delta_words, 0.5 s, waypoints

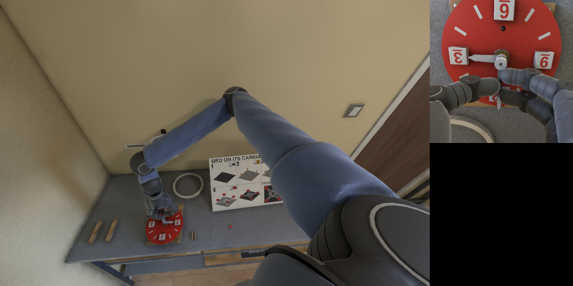R -253 776 376, 0 100 0, -100 0 -6, 0, tips 0 -13 159, 15 9 161, -15 9 160. Base. Camera 838, 0 63 77, 100 0 0

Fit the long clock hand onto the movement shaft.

R left 2 down 1 tipaway 0t500503498i500497498m500499499
